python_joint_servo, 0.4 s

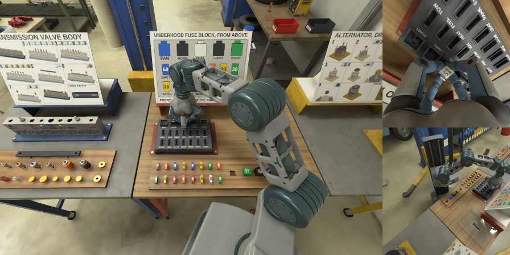R joints -5 -63 40 71 -1 68 -50, 404 457 76, 0 1 -100, -48 88 1, 22, tips 0 -20 157, 21 0 156, 0 21 157, -21 0 157. Torso joints 577. Base. Head 29 54. Camera 2 197 679, 51 28 -81, 48 -88 0
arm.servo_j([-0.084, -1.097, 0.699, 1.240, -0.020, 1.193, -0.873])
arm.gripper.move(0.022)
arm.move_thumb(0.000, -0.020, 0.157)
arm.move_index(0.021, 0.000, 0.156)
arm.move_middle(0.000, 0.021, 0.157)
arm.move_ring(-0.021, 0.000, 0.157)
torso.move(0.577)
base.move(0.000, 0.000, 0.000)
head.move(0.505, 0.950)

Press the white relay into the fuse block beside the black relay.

arm.servo_j([-0.087, -1.100, 0.724, 1.247, -0.003, 1.165, -0.882])
arm.gripper.move(0.007)
arm.move_thumb(0.000, -0.005, 0.149)
arm.move_index(0.001, 0.001, 0.146)
arm.move_middle(-0.001, 0.000, 0.146)
arm.move_ring(0.000, 0.001, 0.146)
torso.move(0.576)
